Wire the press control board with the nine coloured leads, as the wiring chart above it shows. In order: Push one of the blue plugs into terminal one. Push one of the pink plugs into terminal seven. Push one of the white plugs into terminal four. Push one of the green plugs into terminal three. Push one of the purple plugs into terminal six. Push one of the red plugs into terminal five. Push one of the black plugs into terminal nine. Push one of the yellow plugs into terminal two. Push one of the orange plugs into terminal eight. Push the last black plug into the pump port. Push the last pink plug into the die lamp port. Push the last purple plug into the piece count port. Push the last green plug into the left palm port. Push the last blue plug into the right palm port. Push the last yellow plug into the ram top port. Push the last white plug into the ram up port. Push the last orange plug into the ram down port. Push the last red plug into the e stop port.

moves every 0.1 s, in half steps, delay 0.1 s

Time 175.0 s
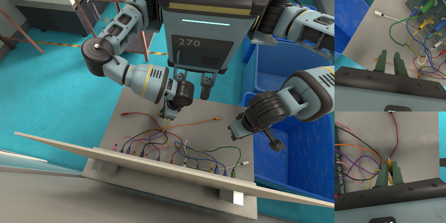C564 R490664327456590504508500600012e442592346 L563640290501600493403500474020e633574321

L502482489479528497500
L501486487477528497500
L498490480475528499500
L494494473476526501500
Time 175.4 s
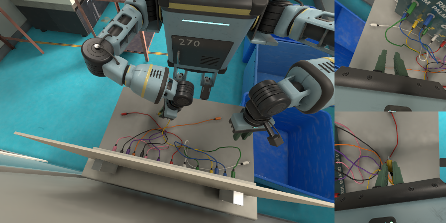C564 R489664327456590504508500600012e442592346 L563637288501598478400500495020e635571323

L493498469476524503500
L494498471476524503500
L495498477480520502500
L496498482486514501500
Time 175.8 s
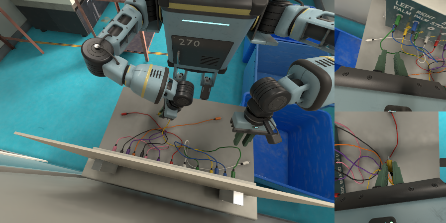C564 R489664327456590504508500600012e442592346 L562636282494592462401499515020e638572324

L498500490492508502500
L500500498
hold
hold
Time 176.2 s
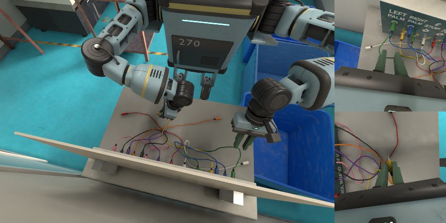C564 R489664327456590504508500600012e442592346 L561636280490589456402500522020e640573325

L500500500500500500510
hold
hold
hold
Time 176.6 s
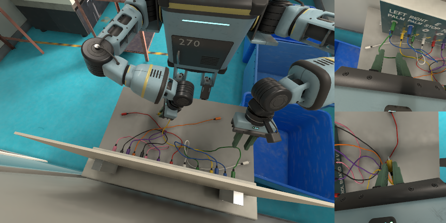C564 R489664327456590504508500600012e442592346 L561636280490589456402500522030e640573325

L499502494
L493518467
L484536436502500500500e467514479
L483546422e455520473
L484542426502500500500e458522477
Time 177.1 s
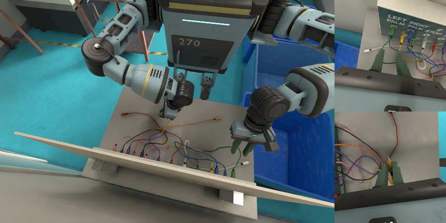C564 R490664327456590504508500600012e442592346 L560639273490589456402500522030e636575322

L490526455
L497506484
hold
hold
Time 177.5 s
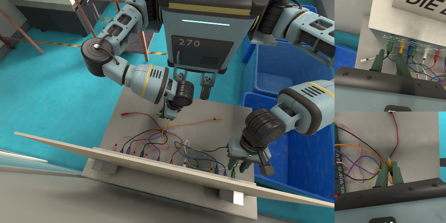C564 R489664327456590504508500600012e442592346 L557645263490590458402500522030e630578319

L499504496
L498510492
L497516488
L497518486
